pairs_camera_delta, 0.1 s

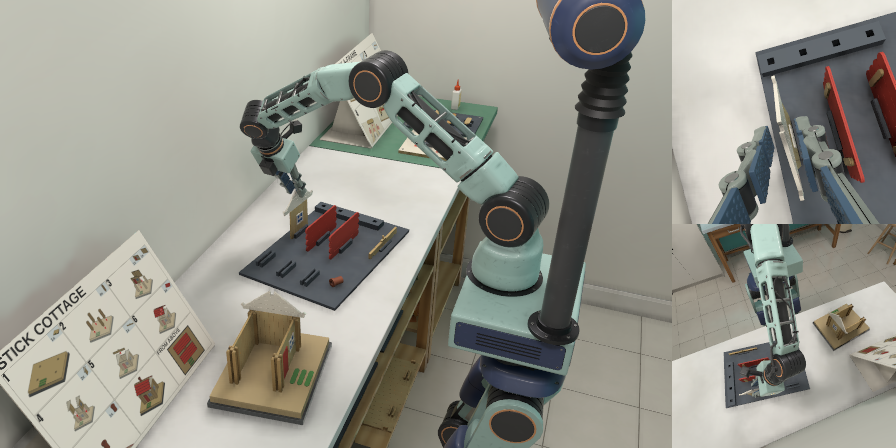R -107 -94 1799, 26 51 82, 86 27 -44, 24. Base. Camera 1023, 0 -85 -53

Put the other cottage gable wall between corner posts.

position x=+4 y=+7 z=+13 rotation rx=+0.1 ry=+0.0 rz=+0.0 | base forward=+0 left=+0 turn_left=+0.0
